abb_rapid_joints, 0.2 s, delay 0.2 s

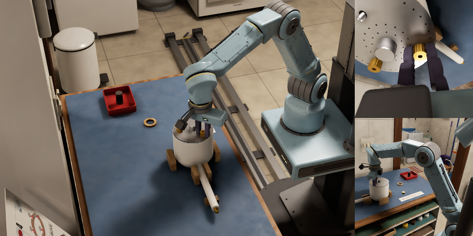R joints -33 26 -8 82 -21 86 130, 529 247 1033, 0 0 -100, -76 65 0, 16. Torso joints 427. Camera 911 1550 2172, -18 -76 -62, -97 26 -3
MoveAbsJ [-33.3,25.8,-8.3,82.2,-21.2,85.9,130.4], vmax, fine, tool0;
g_MoveTo 15.8;
Set_torso [427.4];

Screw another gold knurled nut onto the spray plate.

MoveAbsJ [-33.9,25.9,-9.2,82.1,-20.7,85.9,134.5], vmax, fine, tool0;
g_MoveTo 25.7;
